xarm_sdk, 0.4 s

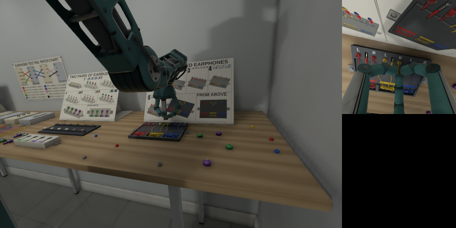R 311 447 41, 0 0 -100, 64 -77 0, 6, tips 0 -11 136, 11 6 136, -10 6 136. Base. Camera 195 -172 255, 20 93 -30, 97 -24 -10
arm.set_servo_cartesian([310.9, 447.1, 40.5, -179.7, -0.1, 39.6])
arm.set_gripper_position(37)
arm.move_thumb(0.0, -11.1, 135.7)
arm.move_index(10.7, 6.2, 135.8)
arm.move_middle(-9.6, 5.5, 135.8)
base.move(0.0, 0.0, 0.0)

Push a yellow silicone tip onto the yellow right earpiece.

arm.set_servo_cartesian([313.3, 451.7, 23.2, -179.8, -0.1, 39.6])
arm.set_gripper_position(0)
arm.move_thumb(0.0, -9.9, 135.0)
arm.move_index(7.2, 4.5, 133.8)
arm.move_middle(-6.2, 3.9, 133.7)
